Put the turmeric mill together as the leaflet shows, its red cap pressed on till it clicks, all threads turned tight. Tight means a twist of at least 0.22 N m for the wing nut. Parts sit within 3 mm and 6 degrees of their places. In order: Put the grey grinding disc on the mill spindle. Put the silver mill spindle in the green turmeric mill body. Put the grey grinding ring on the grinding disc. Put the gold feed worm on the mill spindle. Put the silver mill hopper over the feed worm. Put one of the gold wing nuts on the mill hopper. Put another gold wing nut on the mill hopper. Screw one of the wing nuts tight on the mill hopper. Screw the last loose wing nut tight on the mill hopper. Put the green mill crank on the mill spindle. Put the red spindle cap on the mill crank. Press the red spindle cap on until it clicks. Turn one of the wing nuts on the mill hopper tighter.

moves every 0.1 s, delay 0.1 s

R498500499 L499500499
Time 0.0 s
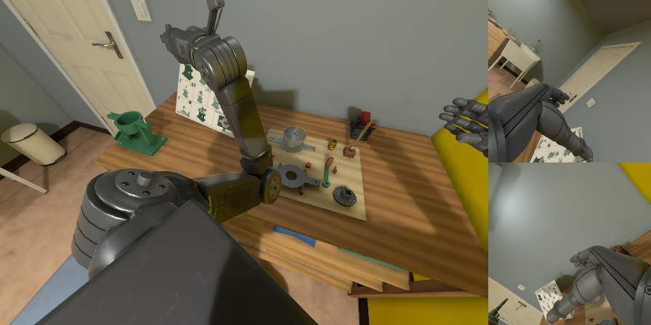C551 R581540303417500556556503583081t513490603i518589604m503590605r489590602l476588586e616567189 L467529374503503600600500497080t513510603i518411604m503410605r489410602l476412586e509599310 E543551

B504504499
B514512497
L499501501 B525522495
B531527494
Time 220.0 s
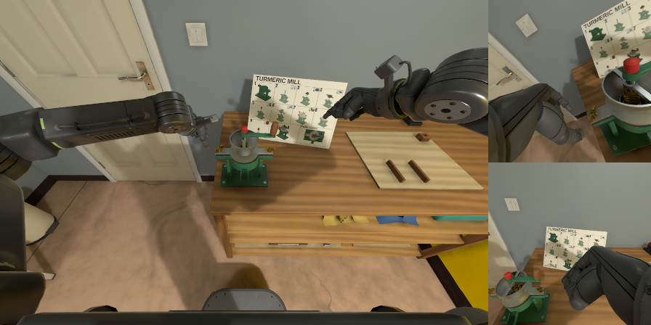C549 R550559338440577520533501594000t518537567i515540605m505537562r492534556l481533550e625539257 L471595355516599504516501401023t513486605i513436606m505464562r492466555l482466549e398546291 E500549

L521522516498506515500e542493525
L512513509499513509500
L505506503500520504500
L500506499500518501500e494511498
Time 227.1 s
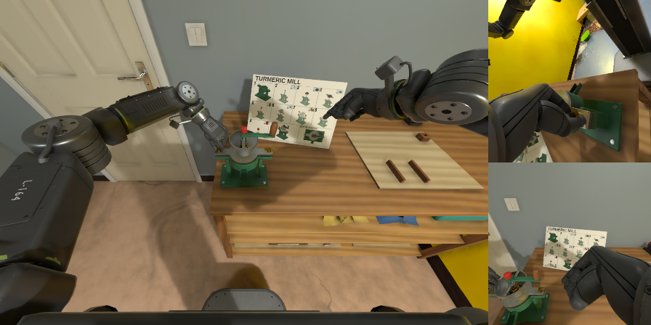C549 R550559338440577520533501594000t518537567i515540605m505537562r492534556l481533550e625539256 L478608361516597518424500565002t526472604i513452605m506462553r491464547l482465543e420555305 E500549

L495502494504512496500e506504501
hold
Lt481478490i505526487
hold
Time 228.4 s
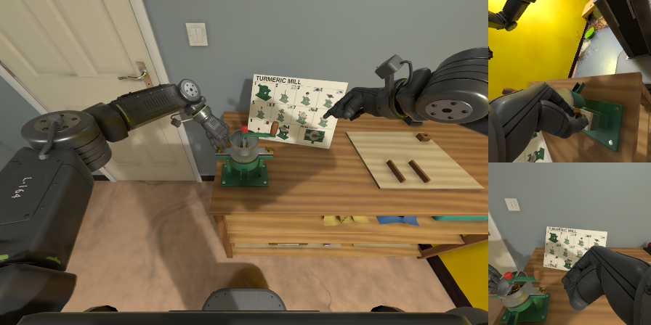C549 R550559338440577520533501594000t518537567i515540605m505537562r492534556l481533550e625539257 L479606362510598515418500557007t528476604i513450605m506462553r491464547l482465543e421553305 E500549

L500482498499497501500t487511501m500501506r500502506l501502505
L500480498t488508501m500500505r500500504l500500503
L499486498t492501500m499499505r500500503l500500503
L499493498t497498500r500500502e507496503
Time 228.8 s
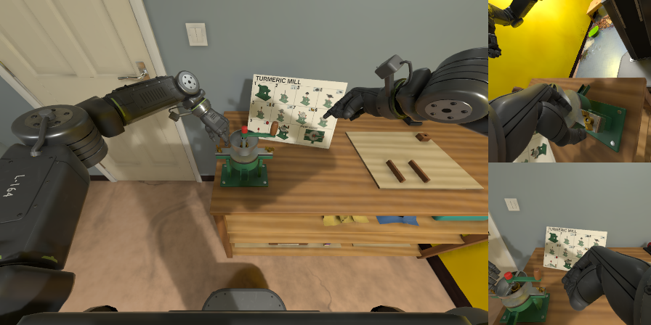C549 R550559338440577520533501594000t518537567i515540605m505537562r492534556l481533550e625539257 L479600362509599514415500553025t514488605i512437605m506464559r491465552l482467548e421550305 E500549

hold
Lt500498500m500500501l500500501
Lr500500501
hold
Ll501500501
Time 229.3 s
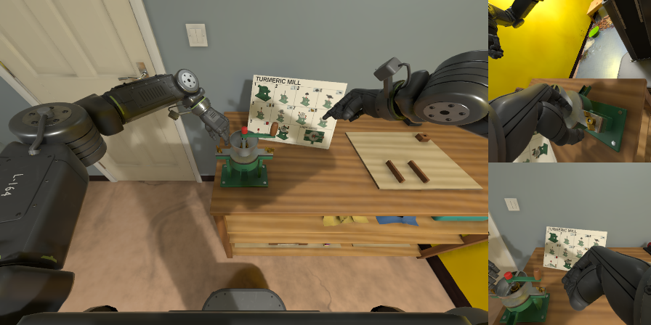C549 R550560338440577520533501594000t518537567i515540605m505537562r492534556l481533550e626539257 L479600362509599514415500553023t513486604i512436605m505463562r491466554l481467549e421549305 E500549

L499500497r500501501
L498500497
hold
hold
hold
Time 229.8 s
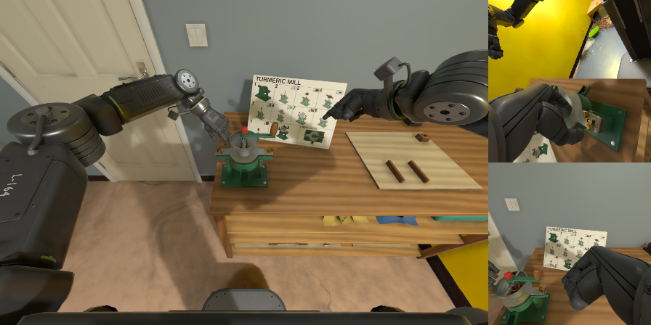C549 R550560338440577520533501594000t518537567i515540605m505537562r492534556l481533550e626539257 L478600362509599514415500553023t513485604i512436605m505463562r491466555l482467550e421549305 E500549

L499501497498496501500
L498503497496492502500
L497504497494487503500
L497505497493485503500
L497505497493485503500
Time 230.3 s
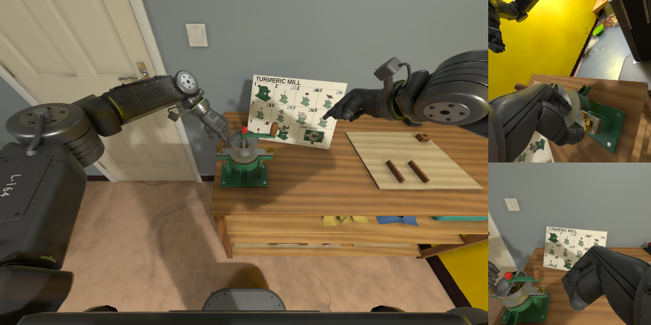C549 R550560338440577520533501594000t518537567i515540605m505537562r492534556l481533550e625539257 L478601361506599510411500546023t513485604i512436605m505463562r491466555l482467550e420550305 E500549

L497504497494487503500
L498503498495486502500
L499501498495481501500e496497498
L500500498497469501500
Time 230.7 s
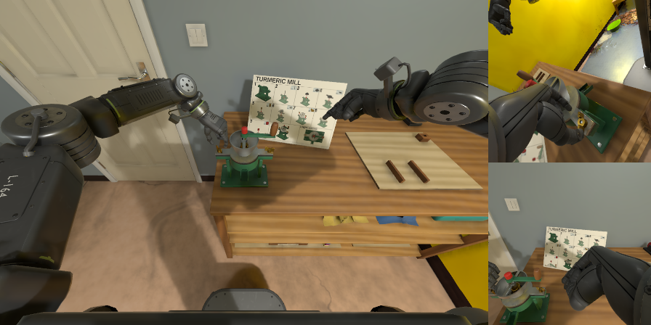C549 R550560338440577520533501594000t518537567i515540605m505537562r492534556l481533550e625539257 L477603361501600503404500530023t513485604i512436605m505463562r491466555l482467550e419550304 E500549

L499499499499458500500
L499499498500451500500e476477485
L499499498500448499500
L500499498500448499500
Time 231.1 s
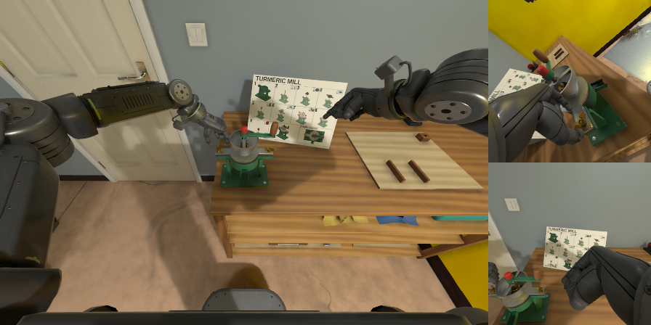C549 R550559338440577520533501594000t518537567i515540605m505537562r492534556l481533550e626539257 L477603361499600500401499484023t513485604i512436605m505463562r491466555l482467550e411544300 E500549

L501499498500449499500e514450493
L501499498500452499500e533442496
L500499497500455500500e541449498
L499499497500455500500e531472501
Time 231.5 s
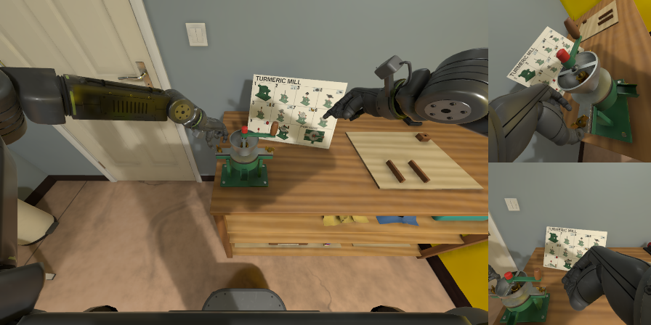C549 R550559338440577520533501594000t518537567i515540605m505537562r492534556l481533550e626539257 L477602361500600500430499429023t513485604i512436605m505463562r491466555l482467550e413525296 E500549

L500500498500452500500e513501507
L500500500501448500500e504522513
L499500501502446500500e505533518
L499499500501446500500
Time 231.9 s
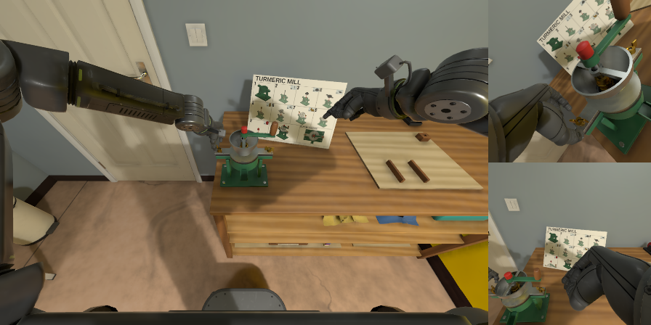C549 R550559338440577520533501594000t518537567i515540605m505537562r492534556l481533550e625539257 L477602360500600499480499402023t513485604i512436605m505463562r491466555l482467550e420520297 E500549

L500500499501446500500
L500500498500446500500e545503515
L500501498500446500500e553497512
L500500498500451501500
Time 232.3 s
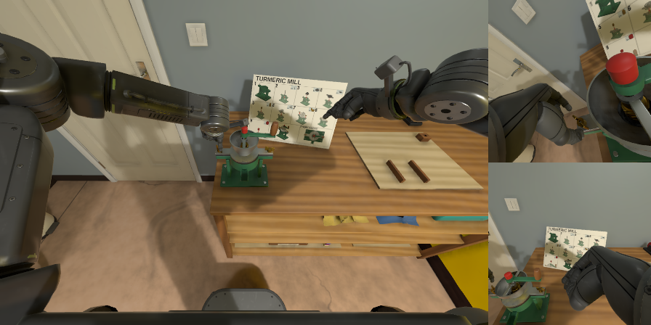C549 R550559338440577520533501594000t518537567i515540605m505537562r492534556l481533550e625539257 L477602361501600500545500411023t513485604i512436605m505463562r491466555l482467550e428526302 E500549

L500499498500462501500e538505507
L500500498500472500500
L499500498502478498500e521502502
L499500497504480497500
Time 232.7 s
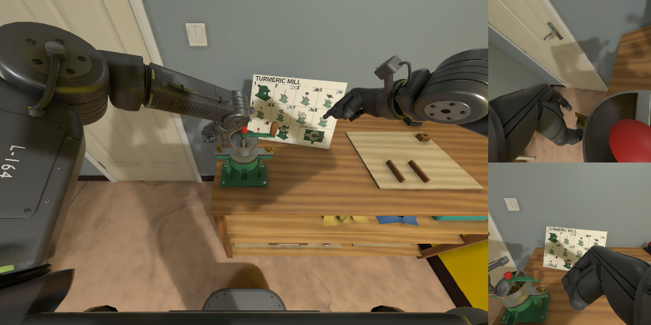C549 R550559338440577520533501594000t518537567i515540605m505537562r492534556l481533550e625539257 L477602361500600501583500444023t513485604i512436605m505463562r491466555l482467550e441525305 E500549

L499500497507480497500e516498500
L499500497508480497500e515499500
L499500498509480497500e516499500
L499500498508483498500
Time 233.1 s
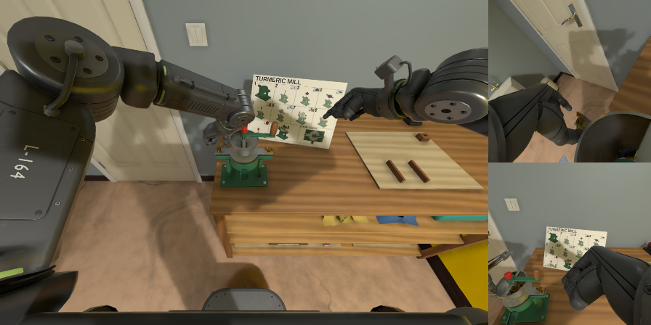C549 R550559338440577520533501594000t518537567i515540605m505537562r492534556l481533550e625539257 L477602360503600508594500467023t513485604i512436605m505463562r491466555l482467550e446523304 E500549

L499500498505489499500
L499502498
L499507498
L499511498e506508503
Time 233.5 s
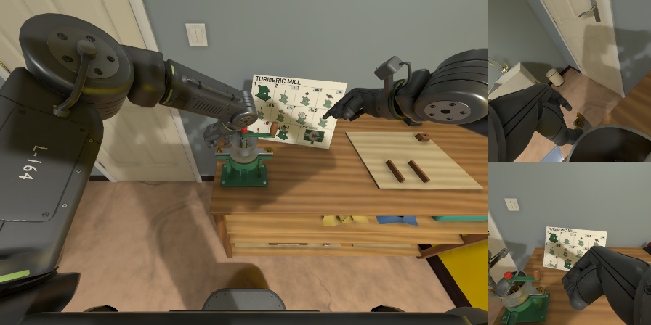C549 R550559338440577520533501594000t518537567i515540605m505537562r492534556l481533550e625539257 L477603361503599516598500482023t513485604i512436605m505463562r491466555l482467550e449523304 E500549

L499513498
L499512498501500500500t500495500i500504500
L499510498501499500500
L499506499i500505500
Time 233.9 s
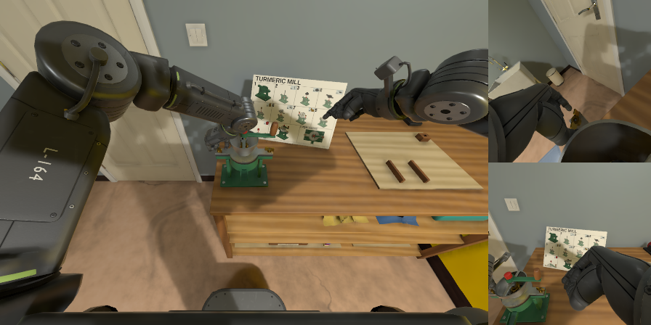C549 R550559338440577520533501594000t518537567i515540605m505537562r492534556l481533550e625539257 L477607360503599516598500482022t513485604i512437605m505463562r491466555l482467550e450525305 E500549

L499503499t500496500i500504500
L499501499500501499500t500496500i500504500
L499501498499502500500i500504500
L499500499499502500500t500496500i500504500
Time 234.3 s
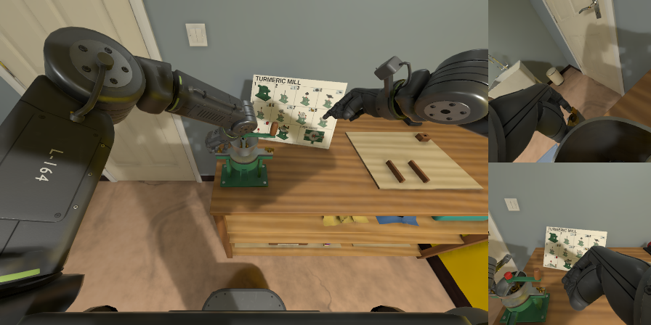C549 R550559338440577520533501594000t518537567i515540605m505537562r492534556l481533550e625539257 L477609360503599517598500483014t513479604i513442605m505463562r491466555l482467550e451526305 E500549

L499500499499502500500t500496500i500504500
L499500499498504500500t500496500i500504500
L499499499496509501500t500496500i500505500
L499499499494514502500t500496500
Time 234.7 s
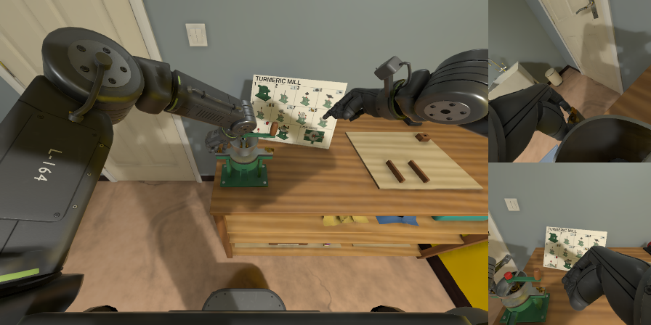C549 R550559338440577520533501594000t518537567i515540605m505537562r492534556l481533550e625539257 L477609360503599515598500479007t513475604i513446605m505463562r491466555l482467550e450526305 E500549

L500499500492517502500t500496500i500500499
L500499500492519503500t500496499i501506499
L499500500493520503500t500487495i502516495m500500498r500500498l500500498
L499500500495521503500t501479491i504524491m500500497
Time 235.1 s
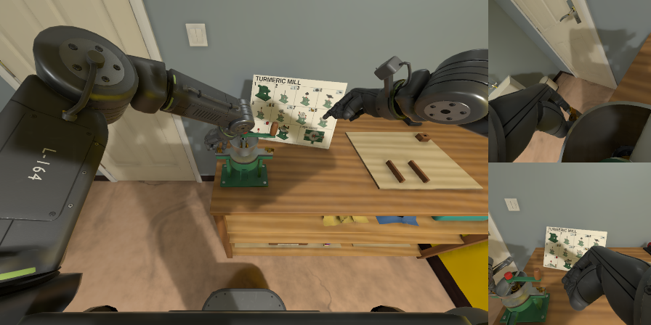C549 R550559338440577520533501594000t518537567i515540605m505537562r492534556l481533550e625539257 L477609361502600505592500461005t514473605i513446605m505463562r491466555l482467550e448526305 E500549

L500500499497522502500t500477490i505526489r500500497
L500500500499523501500m500500497l501500498e485502500
L501500500500524500500r500500498
L501500500500524499500m500500497r500500498l501500498e475508501
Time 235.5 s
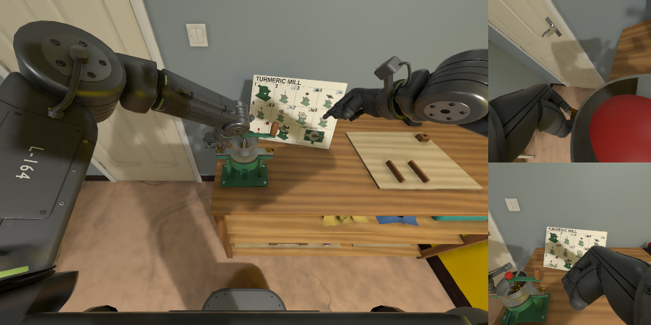C549 R550559338440577520533501594000t518537567i515540605m505537562r492534556l481533550e626539257 L477609360500600500579500439002t520471604i513449605m505463559r491466553l482467548e444525305 E500549

L502499501500524499500t493478491r500500498l500500498
L503500501500523500500t490480491m500500497r500500498
L504500501501519500500t491479491r500500498l500500498
L504500500501514500500
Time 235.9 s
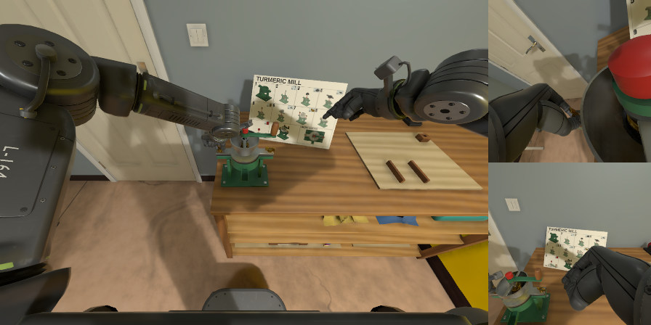C549 R550559338440577520533501594000t518537567i515540605m505537562r492534556l481533550e626539257 L477609361500600500560499420001t526470603i513450605m505463556r492467550l482467546e436525305 E500549

Lm500500498r500499498l500499498
hold
hold
L506500500501511499500e488512502
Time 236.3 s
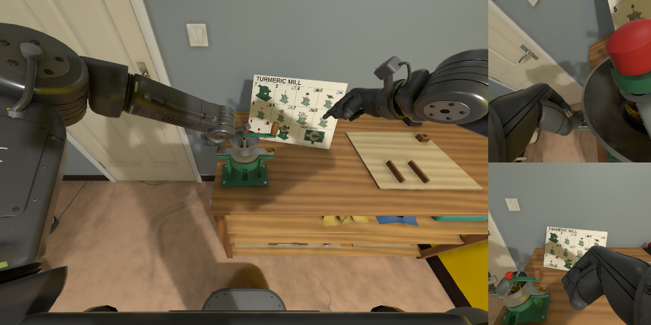C549 R550559338440577520533501594000t518537567i515540605m505537562r492534556l481533550e626539257 L476609360500600500551500414000t528469603i513450605m505463554r492466548l482466544e434525304 E500549

L506500500501518499500e480516501
L505500500501523499500t487481492m500499499r500499499l500499499e475517499
L506500500501522499500e478516499
L506500500501516500500e486513500
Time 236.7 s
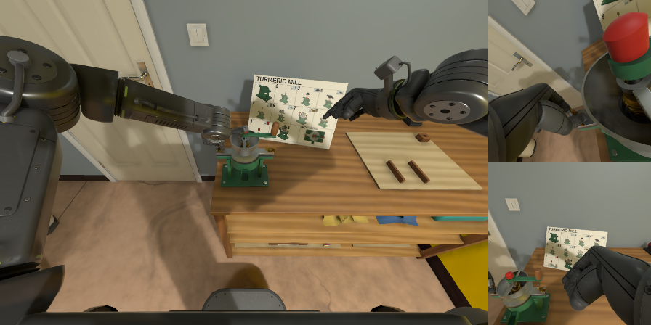C549 R550559338440578520533501594000t518537567i515540605m505537562r492534556l481533550e626539257 L476608361500600500539500408000t529469602i513450605m505463553r492466548l482466543e428528303 E500549

L507500500501510500500
L507500499t485481493r500499500
L507500499
hold
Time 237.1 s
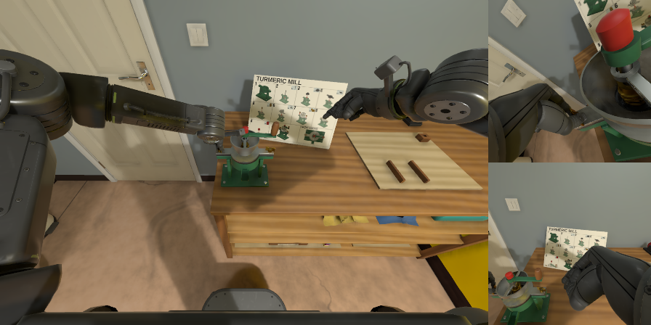C549 R550559338440578520533501594000t518537567i515540605m505537562r492534556l481533550e626539257 L476608361500600500527500404000t529468602i513450605m505462553r492465547l482465543e424530303 E500549

L506500499500502499500t490485495i504518493
L503500499500496500500t495495499i501506498
L501499498500489500500t499500500i499500500
L502499498500485500500t497501500i498499500
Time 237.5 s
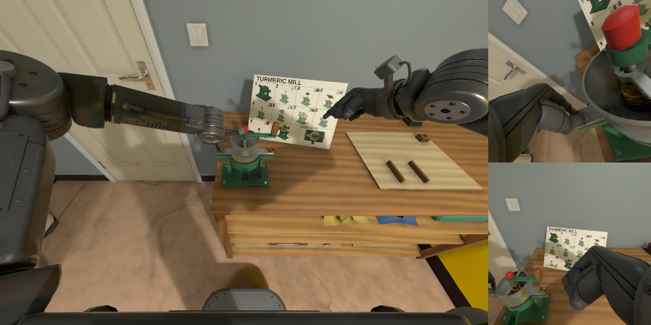C549 R550559338440578520533501594000t518537567i515540605m505537562r492534556l481533550e626539257 L476608361500600500531500405001t532470602i515450605m505462553r492464547l482465543e424531303 E500549

L501498498500482500500t498502500i499498500
L500497498500482500500i500498500
L499496498500482500500t497507501i499495500m500500501r500501501l500500501e517500505
L499492498500487500500t491513502i499488500m500500502r500500503e515494502
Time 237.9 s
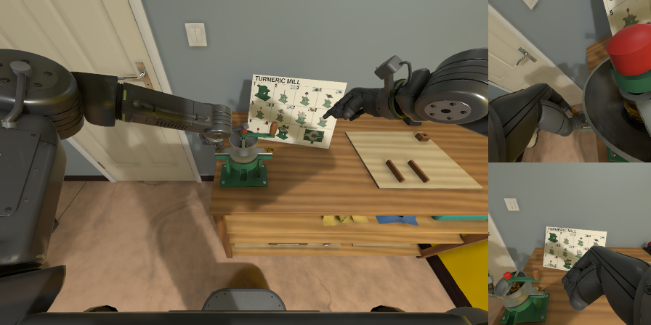C549 R550559338440577520533501594000t518537567i515540605m505537562r492534556l481533550e625539257 L475608360500600500551500414004t529471602i513447605m505462553r492464547l482465543e426531304 E500549

L500487499501492500500t488512502i500490500m500501506r500501503l501502504e511489499
L500482499t488509501m500502507r500501506l501503504e508486497
L499479498t492505500m500501506l501502505e503485495
L496474496500501499500t493502500m500500504r500501504e496485493
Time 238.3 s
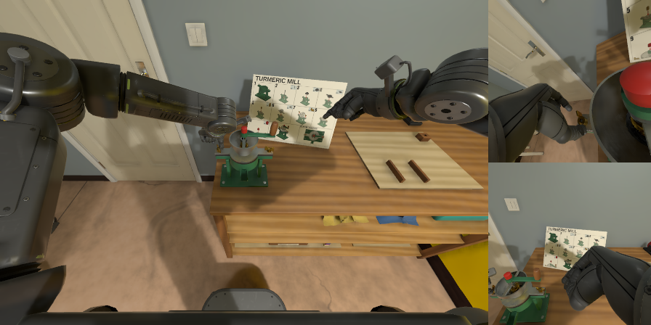C549 R550559338440577520533501594000t518537567i515540605m505537562r492534556l481533550e625539257 L475603360501600501559500419021t517484605i513436605m505464559r492466552l482467546e430527303 E500549

L492470494501502497500t497501500l500500502e486486490
L485471488504504492500t498500500m500500502r500500502l500500501e468487484
L479473482507506487500l500500501e451492477
L474475477508507484500e439501471
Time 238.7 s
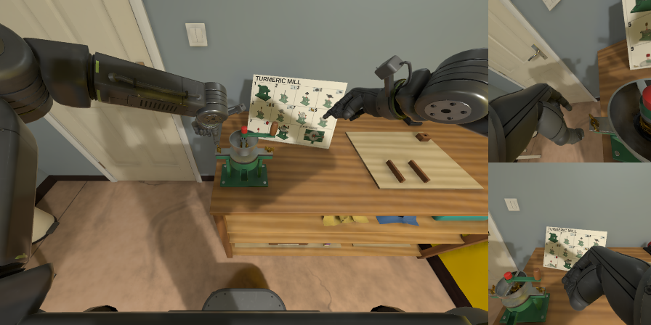C549 R550559338440577520533501594000t518537567i515540605m505537562r492534556l481533550e625539257 L472593358506600503557499418022t513485604i513436605m505463562r492466555l482467549e424521299 E500549

L472475476508508483500
L472476476508508483500
L473476476509508483500
L474476476509508482500
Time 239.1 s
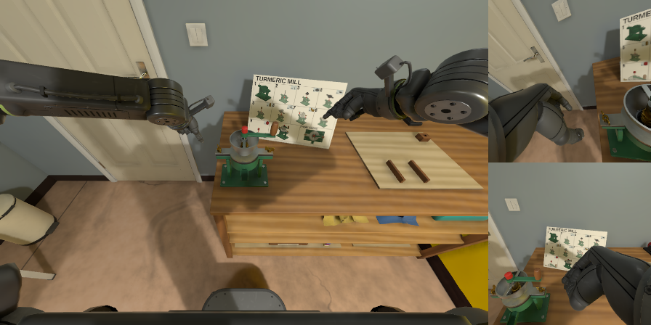C549 R550559338440577520533501594000t518537567i515540605m505537562r492534556l481533550e626539257 L464584350528595512548498412022t513485604i513436605m505464562r492466556l482467550e402521287 E500549

L474477476508508482500
L474477476508508483500
L474478478508508484500
L477480480508507485500
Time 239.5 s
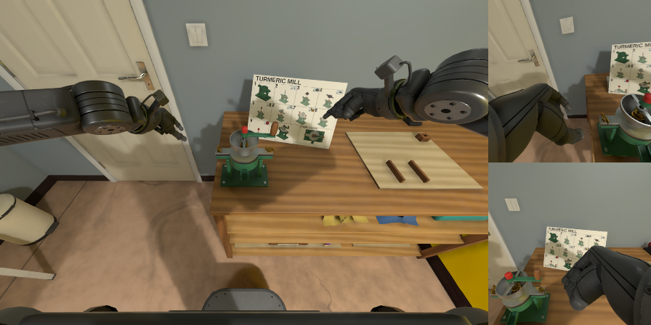C549 R550559338440577520533501594000t518537567i515540605m505537562r492534556l481533550e626539257 L455575342549585519538498408022t513485604i513436605m505464562r492466556l482467550e383530268 E500549

L481484484506506488500
L488490489504504492500
hold
hold
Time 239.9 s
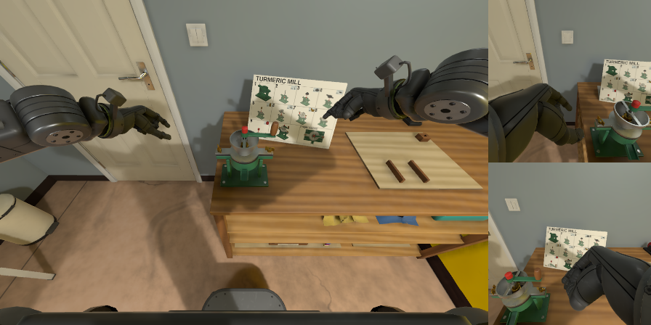C549 R550559338440577520533501594000t518537567i515540605m505537562r492534556l481533550e626539257 L449569337561576521532500405022t513485604i513436605m505464562r492466556l482467550e375540253 E500549

hold
hold
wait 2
R497509506498496503500
R494519513496491505500
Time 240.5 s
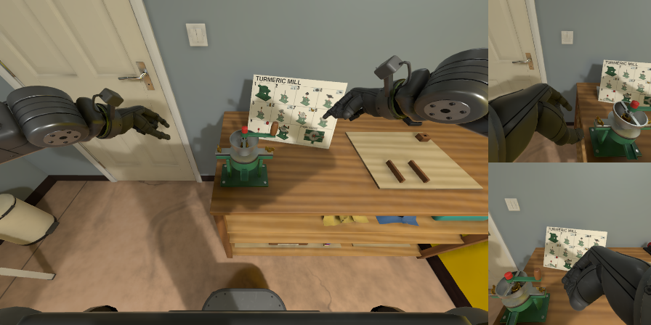C549 R550559338440577520533501594000t518537567i515540605m505537562r492534556l481533550e626539257 L449569337562576521532500405022t513485604i513436605m505464562r492466556l482467550e374541252 E500549

R491530522494486508500
R489536526493484509500
R488539529492483511500
R487540530492482511500
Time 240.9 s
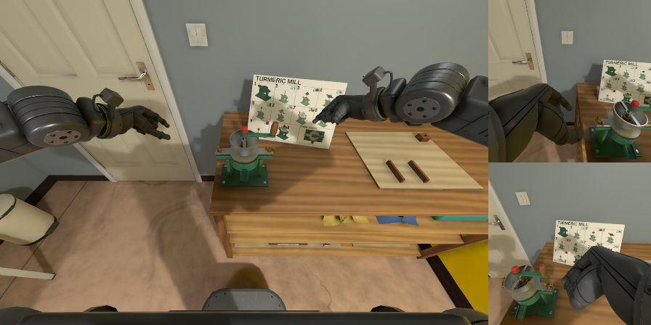C549 R547568344432573505518510598000t518537567i515540605m505537562r492534556l481533550e624540263 L449569337561576521532500405022t513485604i513436605m505464562r492466556l482467550e374541253 E500549

R487540530492482511500
R487541531492482511500
R486541531492482511500
R485541530492482512500
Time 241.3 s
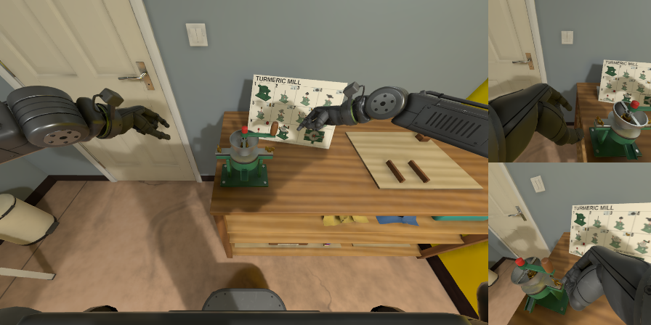C549 R542582355425563481494522597000t518537567i515540605m505537562r492534556l481533550e618546276 L449569337561576521532500405022t513485604i513436605m505464562r492466556l482467550e374541252 E500549

R485540530492482512500
R485539529492483512500
R485536525493485510500
R486532517494487509500
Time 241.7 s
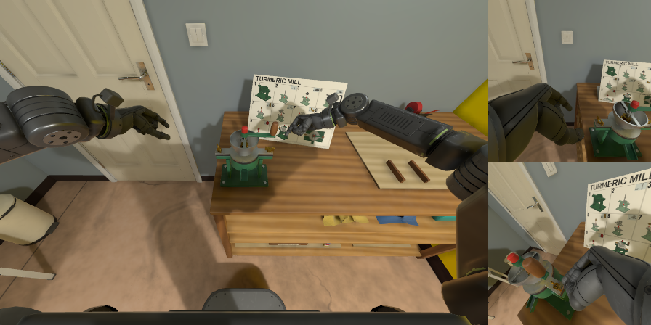C549 R537596366424549458469530590000t518537567i515540605m505537562r492534556l481533550e604559292 L449569337561576521532500405022t513485604i513436605m505464562r492466556l482467550e374541252 E500549

R486524504496491506500
R487516492498495503500
R488510484e499515497
R490507483e505512494 L501499498
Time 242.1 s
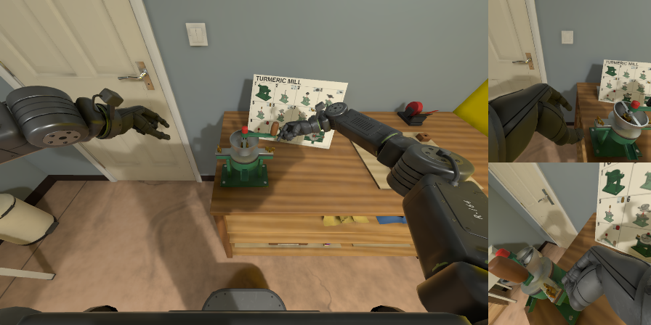C549 R532605369426540445455532583000t518537567i515540605m505537562r492534556l481533550e590568300 L449569337562576521532500405022t513485604i513436605m505464562r492466556l482467550e375541252 E500549

R494504487
hold
hold
hold
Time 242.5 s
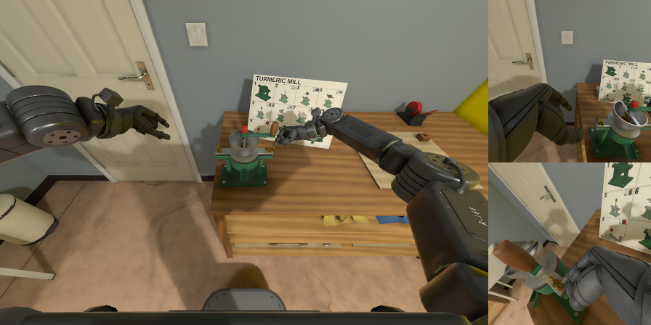C549 R529607365426540445455532583000t518537567i515540605m505537562r492534556l481533550e593571298 L449569337562576521532500405022t513485604i513436605m505464562r492466556l482467550e374541252 E500549

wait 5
R500500497500500501500
R498502496
R497503495
R497502494500499500500
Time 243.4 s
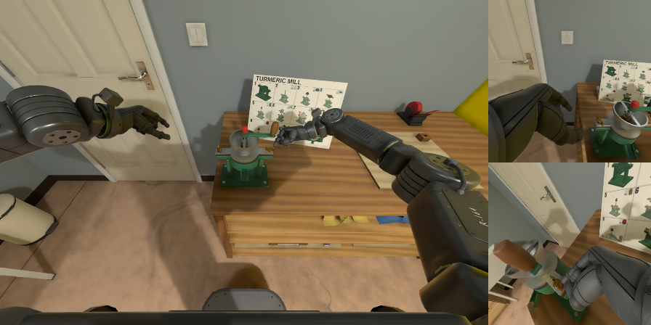C549 R529607364426539445455532583000t518537567i515540605m505537562r492534556l481533550e593571297 L449569337562576521532500405022t513485604i513436605m505464562r492466556l482467550e375541252 E500549

R498501493
R499500493
R499500494
R500500494501503501500
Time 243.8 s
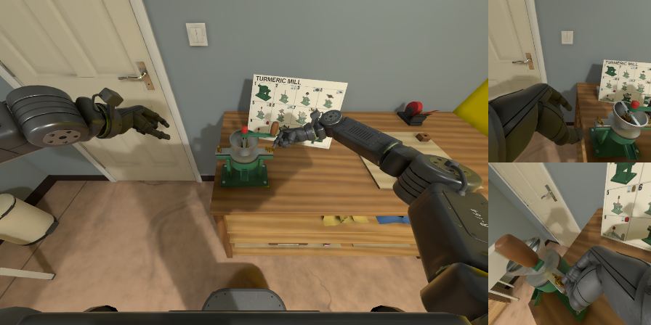C549 R528608363427539444454532583000t518537567i515540605m505537562r492534556l481533550e594571297 L449569337562576521532500405022t513485604i513436605m505464562r492466556l482467550e375541252 E500549

R500500493501508503500
R501500492501512504500
R501500491501513504500
R500500491501514504500i500499500
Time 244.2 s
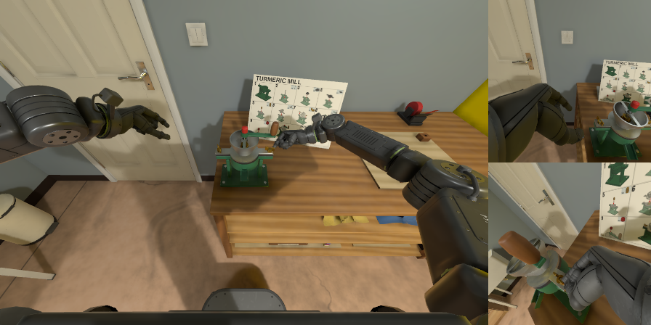C549 R528608361422538451460530587000t518537567i515541605m505537562r492534556l481533550e599572293 L449569337562576521532500405022t513485604i513436605m505464562r492466556l482467550e374541252 E500549

R498500491501514504500
R498500491501514504500i500496499
R497501491502514504500
R496501491502513504500
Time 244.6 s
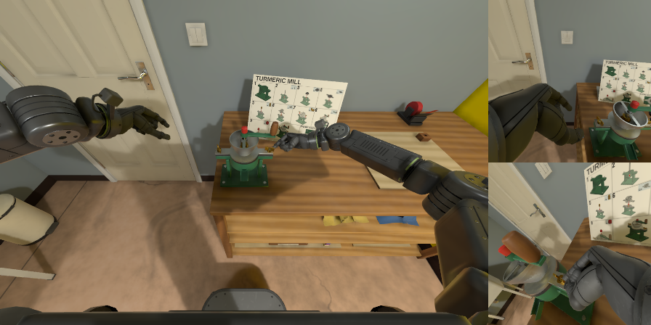C549 R528608360412534466475527593000t518537567i514544606m505537562r492534556l481533550e606573286 L449569337561576521532500405022t513485604i513436605m505464562r492466556l482467550e374541252 E500549

R496501490502513504500
R496501491501510503500i501493498
R495501492501506502500
hold
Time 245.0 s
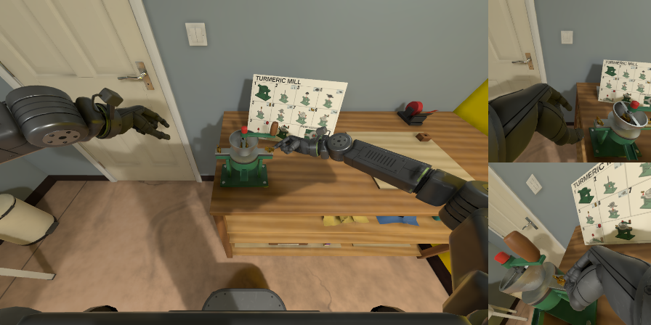C549 R528608359407531482489524596000t518537567i513546606m505537562r492534556l481533550e610573281 L449569337561576520532500405022t513485604i513436605m505464562r492466556l482467550e374541252 E500549

Ri501491497
Ri501490497
Ri502489497
R495501495498496499500i502488496
R495501497495493497500i502487496e490495514
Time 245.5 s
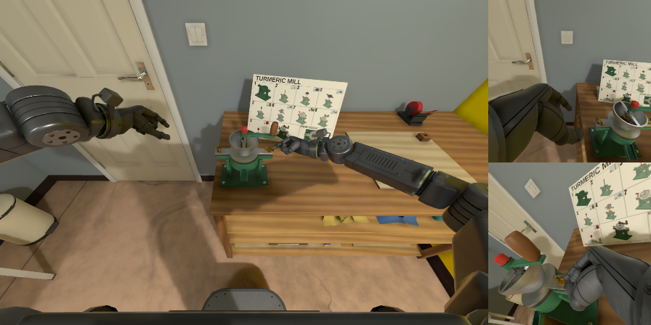C549 R528608359406530485491523597000t518537567i513547606m505537562r492534556l481533550e611573281 L449569337561576521532500405022t513485604i513436605m505464562r492466556l482467550e374541252 E500549

R495501499493488495500i502486495
R495501501491485493500i502486495
R496501502489483492500i503485494
R496500502489482491500
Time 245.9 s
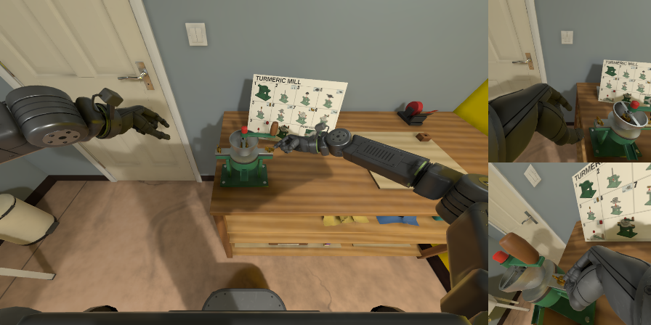C549 R528608360410533472482530594000t518537567i514544606m505537562r492534556l481533550e607571285 L449569337561576521532500405022t513485604i513436605m505464562r492466556l482467550e374541252 E500549

R497499502489482491500i503487494
R498499502490483492500i503487494
R499499501491485493500i503487494
R500498501493488495500
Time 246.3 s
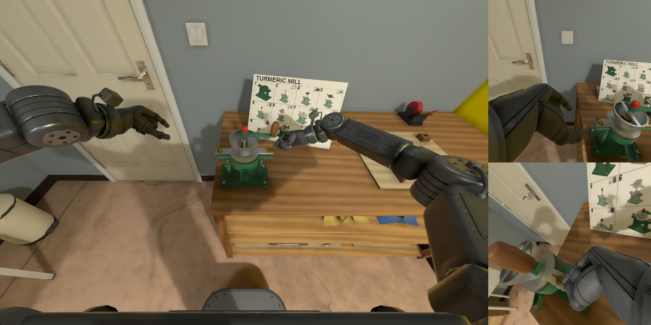C549 R528609362422536449467545583000t518537567i515538604m505537562r492534556l481533550e598568294 L449569337561576521532500405022t513485604i513436605m505464562r492466556l482467550e375541252 E500549

R499498499495492496500
R499498496
R498499494i501496498
R498500492i501497499
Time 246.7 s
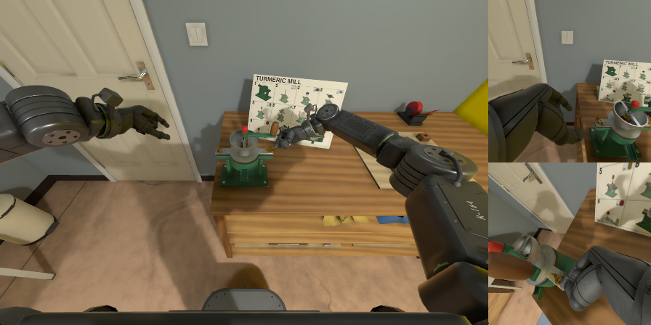C549 R528608362430536439461552576000t518537568i516533602m505537562r492534556l481533550e591567299 L449569337561576521532500405022t513485604i513436605m505464562r492466556l482467550e374541252 E500549

R497500491i500498499
Ri500499500
R496501490i499500500
R495502490i500501500
